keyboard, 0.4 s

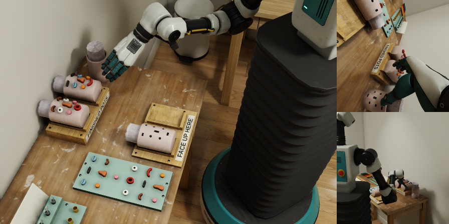R -162 970 966, -53 81 24, -38 2 -92, 96, tips 15 -9 124, 21 102 125, 4 102 125, -12 103 122, -28 98 105. Base. Camera 1107, 1 78 62, 100 -1 0

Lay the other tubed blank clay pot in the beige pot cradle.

> a19 f6 w45 i5 e1 j14 x1
